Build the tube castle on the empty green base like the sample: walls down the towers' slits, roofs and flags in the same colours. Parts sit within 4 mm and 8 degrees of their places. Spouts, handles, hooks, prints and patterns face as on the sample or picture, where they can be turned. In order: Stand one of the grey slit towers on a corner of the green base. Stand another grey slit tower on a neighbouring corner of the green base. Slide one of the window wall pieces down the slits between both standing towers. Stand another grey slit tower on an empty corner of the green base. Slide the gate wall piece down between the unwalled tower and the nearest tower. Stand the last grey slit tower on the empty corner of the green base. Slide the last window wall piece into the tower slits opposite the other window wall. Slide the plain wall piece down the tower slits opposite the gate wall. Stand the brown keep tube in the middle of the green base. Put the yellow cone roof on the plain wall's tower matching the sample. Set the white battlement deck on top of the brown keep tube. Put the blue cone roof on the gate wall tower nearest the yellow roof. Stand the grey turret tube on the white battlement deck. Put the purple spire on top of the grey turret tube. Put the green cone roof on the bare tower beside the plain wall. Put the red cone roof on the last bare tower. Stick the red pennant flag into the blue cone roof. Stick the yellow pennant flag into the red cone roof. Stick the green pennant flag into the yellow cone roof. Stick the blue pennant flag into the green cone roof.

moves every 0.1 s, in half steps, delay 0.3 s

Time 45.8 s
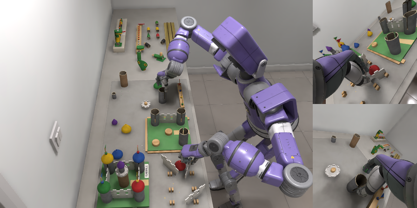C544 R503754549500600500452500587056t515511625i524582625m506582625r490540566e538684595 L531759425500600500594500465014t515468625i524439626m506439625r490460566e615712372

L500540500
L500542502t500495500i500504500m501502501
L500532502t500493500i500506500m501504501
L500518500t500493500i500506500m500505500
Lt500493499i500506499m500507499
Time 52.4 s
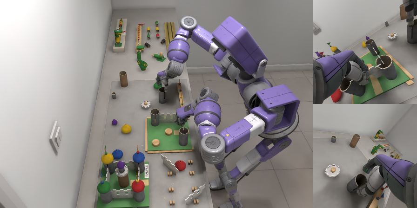C544 R503754549500600500451500587056t515511625i524582625m506582625r490540566e538684594 L527761485497600503600503507000t515459625i524447625m506446625r490457557e550717409

L500524496
L498516498
hold
L498502502
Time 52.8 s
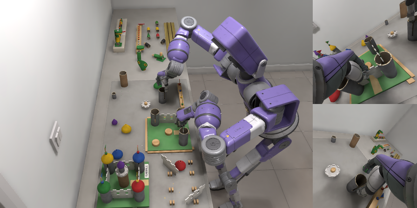C544 R503754549500600500451500587056t515511625i524582625m506582625r490540566e538684595 L528765484497600503600503506000t515459625i524447625m506446625r490457557e551719408

L499500506
L499498506
L499498506
hold
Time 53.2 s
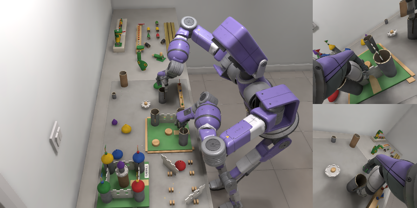C544 R503754549500600500451500587056t515511625i524582625m506582625r490540566e538684594 L528766484497600503600503507000t515459625i524447625m506446625r490457557e551719409

hold
hold
R500512500 Lt501491497i499504498m500504498
R500528500 Lt499500500i500501500m500501500
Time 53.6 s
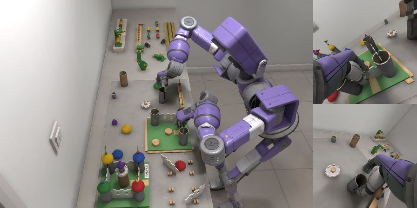C544 R503754549500600500451500587056t515511625i524582625m506582625r490540566e538684594 L528766485497600503600503507000t515459625i524447625m506446625r490457557e550719409

R500542502 Lt500501500i500499500m500499500
R500544502t500503500i500497500m500497500 Lt500501500i500499500m500498500
R502534500t500505500i500495500m500495500 Lt500502500i500498500m500498500
R500518500i500495500m500495500 Lt500502500i500497500m500497500
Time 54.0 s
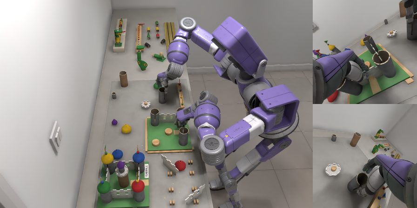C544 R503759549500600500451500587056t515511625i524582625m506582625r490540566e537686594 L527766485497600503600503507001t514461625i525446626m506445626r490457557e550719409

R500506500t500504500i500495500m500495500 Lt500507500i500494500m500494500r500501503
R500502500t500504500i500495500m500495500 Li499495500m500496500r500502506
Rt500504500i500495500m500495500 Lt501504499r500502506
Rt500500499i500499500m500499500 Lr500501505
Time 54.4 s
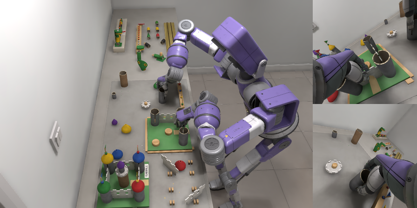C544 R503764549500600500451500587046t515516625i524576625m506576625r490540566e536688593 L527766485497600503600503507008t514464625i525442625m506441625r490458557e550719409

Rt500507499i499498499m500498499r500500499 Lr500500504
Rt501513498i499495499m500496498r500500497
Rt501517498i499493499m500493498 L500498500r500500501
Ri499492499r500500497 L500490500
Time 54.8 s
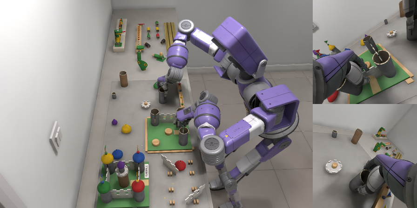C544 R503764549500600500451500587042t515516624i524574625m506574625r490540566e536688593 L527766485497600503600503507014t515468624i524439625m506439625r490460565e550719409

Rt501516497i499491498m500492498r500500497 L500476500
L498456500
Rr500500497 L496444496500498500500e496464500
L489444485500490500500e498460496
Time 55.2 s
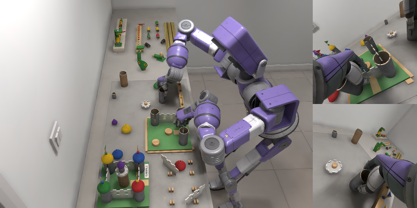C544 R503764549500600500451500587040t515519624i524574625m507574625r490540562e536688593 L527763485497600503600503507014t515468624i524439625m506439625r490460566e550718409

Rr500501497 L481452472500482500500e503450488
L470466457500474498500e510450481
L463476446498468498500e512460481
Rr500501499e498494496 L462486438498462498500e514462477
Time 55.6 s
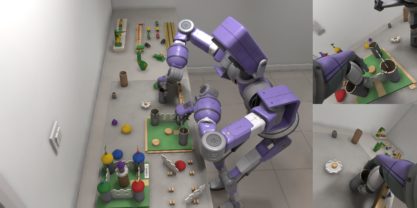C544 R503764549500600500452500587040t515518624i524573625m507573625r490540558e536688593 L525752482496600503599503513014t515468624i524439625m506439625r490460566e550710408

L464494438500460500500e516464479
L466498437500460500500e516464483
Rr500501499 L470502437498460500500e513472485
L474502437498460500500e513476485
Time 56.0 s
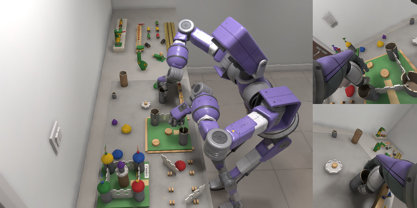C544 R503764549500600500452500587040t515518624i524573625m507573625r490542557e536687593 L518749470497600502593502538014t515468624i524439625m506439625r490460566e553701404

L478502438500460500500e513476489
L482506438500460500500e513478487
R500496498 L484504438500460500500e511472491
R499486494500498500500e500494498 L488502439498460500500e513470493
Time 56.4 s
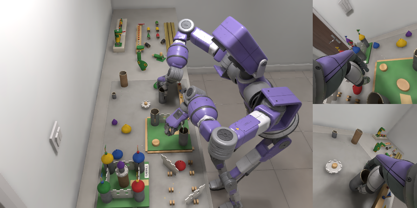C544 R503764549500600500452500587040t515518624i524573625m507573625r490543556e536687593 L512749457497600501578502563014t515468624i524439625m506439625r490460566e556696401

R498474484500494500500e497488492 L492504439498460498500e514470497
R495456463500486500500e494476483 L498504438500460498500e515482493
R493440443500480500500e487462467 L500500440500460500500e517482490
R493432427500474500500 L504506438500460500500e513482493
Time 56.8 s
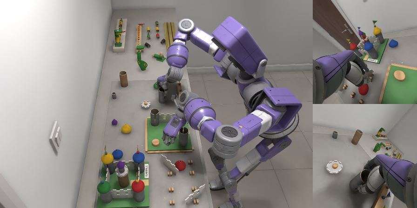C544 R503762548500600500450500587040t515518624i524573625m507573625r490543556e536686592 L509751444498600500557501582014t515468624i524439625m506439625r490460566e558690399

R490426419500472500500 L506504440500460500500e513488491
R488424414500470500500 L511504443500460498500e515482491
R488426411500468500500 L516504441500460498500e517484490
R491432409500466500500 L520502442500462500500
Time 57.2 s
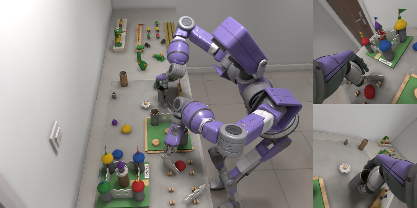C544 R501748534500600500436500577040t515518624i524573625m507573625r490543556e533678584 L510751432497600500531501595014t515468624i524439625m506439625r490460566e561687397

R491442407500466500500 L524504442500460500500
R489460401500464500500 L526506442500460498500e520502482
R487478398498464500500 L528506442500462498500e521488486
R486494394498462500500 L533504443500460498500e528490481
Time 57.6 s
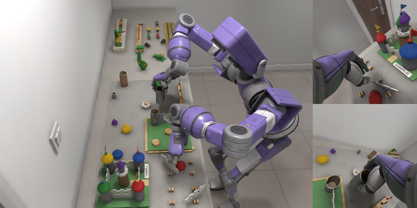C544 R499734515500600500420500560040t515518624i524573625m507573625r490543556e530670572 L514752420498600500503500600014t515468624i524439625m506439625r490460566e565686393

R486508396500462500500 L537504443500460500500e530500477
R488530396500464500500 L541504444500460500500
R487546400498464500500 L546502442500460500500
R489560409498466500500 L547504444500462498500
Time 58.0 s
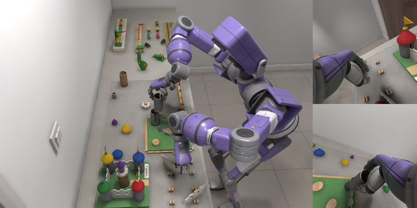C544 R496732494501600501407500536040t515518624i524573625m507573625r490543556e526668558 L520753408499600500475500597014t515468624i524439625m506439625r490460566e571685389

R488570414498468500500 L551506445500462498500
R490572431498476502500e485536446 L544516456500468498500
R493570447498480502500 L535526465500474500500
R497554468500488502500 L522526478500484500500
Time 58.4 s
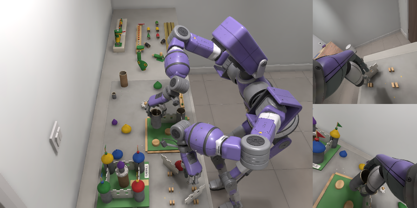C544 R493743474501600501401501513040t515518624i524573625m507573625r490543556e522675544 L530754396499600500449500586014t515468624i524439625m506439625r490460566e579687383

R498538484500494500500 L511522489500492500500
R499520494 L504514496
R498510500 L502508498
hold
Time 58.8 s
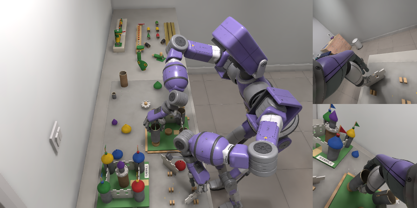C544 R492754466501600501400500503040t515518624i524573625m507573625r490543556e520681537 L535758391499600500438499578014t515468624i524439625m506439625r490460566e583691380

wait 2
R500502500
R502504502 L500500502500498500500
R502508502
R502514502 L500500500
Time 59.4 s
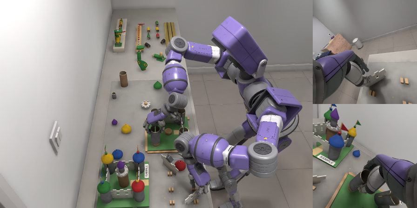C544 R492755466500600500400500503040t515518624i524573625m507573625r490543556e519682537 L535759391500600500438500578014t515468624i524439625m506439625r490460566e584691380

R500520500
R500524500
R500522500
R500522500
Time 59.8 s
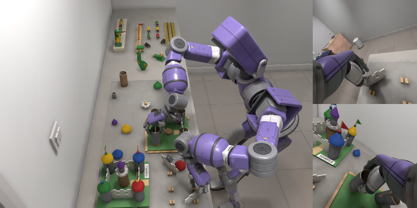C544 R493758466501600500400501503040t515518624i524573625m507573625r490543556e519683536 L535759391500600500437500578014t515468624i524439625m506439625r490460566e583691380

R500518500t500516497i500492499m499492498
hold
R500508502
hold
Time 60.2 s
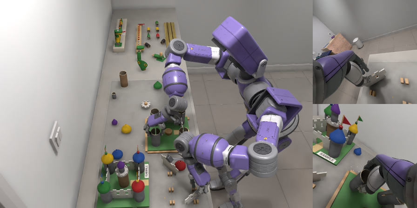C544 R492761466500600500400500503040t515518624i524573625m507573625r490543556e518685536 L536759391500600500437500578014t515468624i524439625m506439625r490460566e583691380

hold
Rt500508499i500496500m500496500 L498512500e494500503
R500506500t499500500i500500501m500499500 L498526498500502500500e496502502
Rt500499500i500501500m500501500 L498538498
Rt500499500i500502500m500502500 L500542500t500498500i500503500m500503500
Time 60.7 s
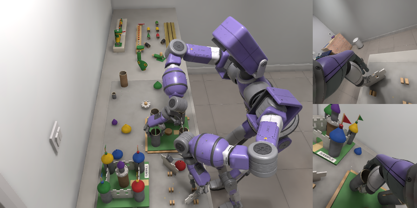C544 R492761466500600500400500503040t515518624i524573625m506573625r490543556e518685536 L536760391500600500437500578014t515468624i524439625m506439625r490460566e583691380

Rt500498500i500502499m500502500 L500532500t500496500i500505500m500505500
R500500502t500498500i500503500m500503500 L500516500i500506500m500505500
Rt501494500i500507500m500506500r500499504 L500506500t500496501i500506500m500506500
Rt501496500m500506500r500498506 Lt500496501i500506500m500505500
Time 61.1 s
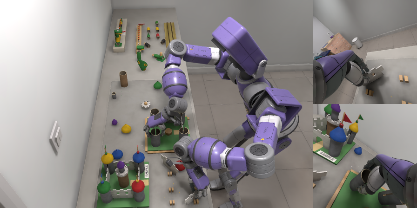C544 R492762466501600500400501503044t514516624i524575625m506575625r490543556e518686536 L535768390500600500438500578010t515466624i524441626m506441626r490460566e582694380

Ri499504500r500498507 Lt500495500m500505500
Rr500499505 Lt500497499i500502499m500501499
Rr500500504 Lt500493497i499503498m500502498r500500499
Lt501491497i499504499m500503498r500500497
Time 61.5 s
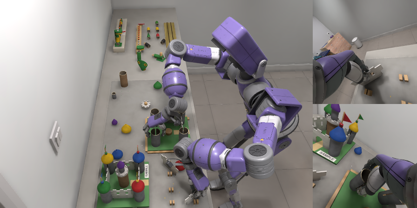C544 R492762466501600500400501503055t515511624i524582625m506582625r490541562e518686536 L535768390499600500438500578000t515463625i524447626m506447626r490460566e582694380

R500498500 L500498500i499504499m500504498
R500488500 L500488500r500500497
R500476500 L500476502r500500497
R500458500 L498458504
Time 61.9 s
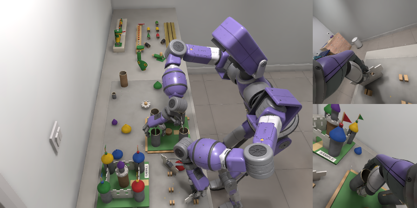C544 R492762466500600500400500503056t515511624i524582626m506582625r490541565e518686536 L535768390500600500438500578000t515461624i524448626m506447625r490460563e582694380

R500446504 L495444512500502500500r500500497
R490444521 L489440531500508498500
R482454544500502500500 L481444556498514498500e468466525
R471472570500504500500 L470454580498520498500r500499499e450450541
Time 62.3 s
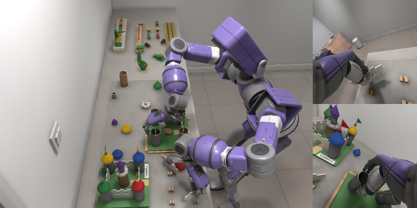C544 R492754466500600500400500503056t515511624i524582626m506582625r490541566e519681538 L535761391499600500438499579000t515461625i524448626m507447625r490459560e583691380

R462486587500506500500 L465460595498522500500e441448553
R457496598500506498500 L462464603498524500500e438452560
R456498606500506498500 L462466607498526498500e437450572
R456500606500506500500 L462468605498526498500e443454575
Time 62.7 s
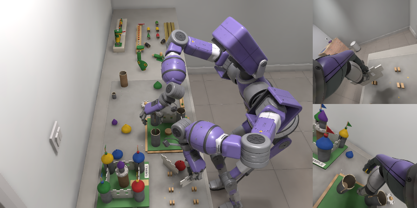C544 R487747479500600500400500505056t515511624i524582626m506582625r490541566e521678550 L530750406500600499449501586000t515461625i524448626m507447625r490459558e574682388

R454500608500508502500 L462468607498526500500e446454585
R454502608500508500500 L462468607500526500500e451454594
R454500606500506500500 L462470605500524500500e457466590
R454500608502506500500 L462470607498526500500e460480587
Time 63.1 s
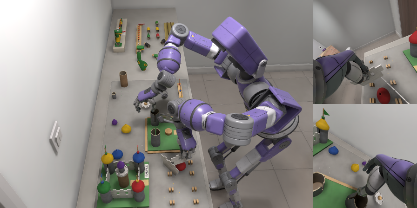C544 R478747501500600500400501510056t515511624i524582626m506582625r490541566e524680569 L522744428501600497466503594000t515461625i524448626m507447625r490459558e561673404

R454500606502506500500 L464474603498524500500e462492583
R454500606500508500500 L469486590500522500500e469498573
R454502608500508502500 L475502570500518500500
R456502606500508502500e528530549 L484512543500510500500
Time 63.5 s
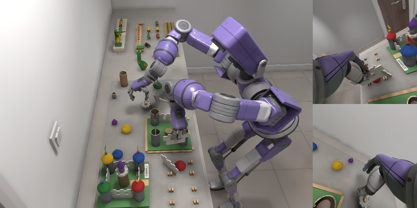C544 R468747523501600500401501514056t515511624i524582626m506582625r490541566e530683584 L514737450500600495483505598000t515461625i524448626m507447625r490459558e553668422

R454500606500506500500e526528543 L492516523500506500500
R454500604500506500500 L497514508
R454500606502506502500 L498508502
R454500608502508502500
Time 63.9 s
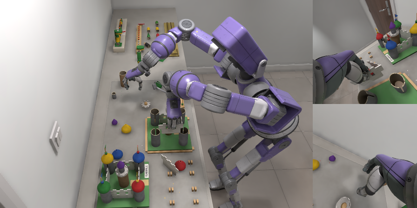C544 R459748546501600500402501519056t515511624i524582626m506582625r490541566e536688594 L511739461500600495492505600000t515461625i524448626m507447625r490459558e549669431

R454502608500508500500
R454500606500506500500
R456504602500506500500 L500500498
R464512587500506502500
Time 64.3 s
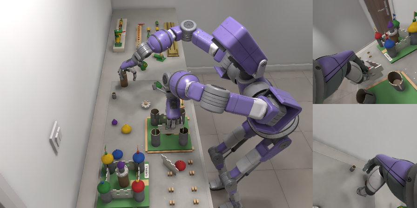C544 R449748568501600500403501524056t515511624i523582626m506582625r490541566e539692598 L511740461500600495492505600000t515461625i524448626m507447625r490459558e549670432

R472522564502504502500e491510493
R482524541e495504493
R490520521
R497514508500502500500
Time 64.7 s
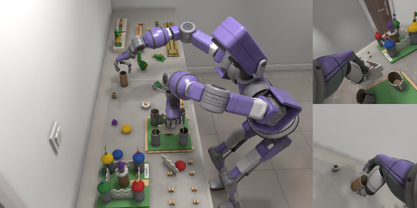C544 R442750586501600500404501528056t515511624i523582626m506582625r490541566e538695598 L511740461500600495492505600000t515461625i524448626m507447625r490459558e549669431

R498504502
hold
hold
hold
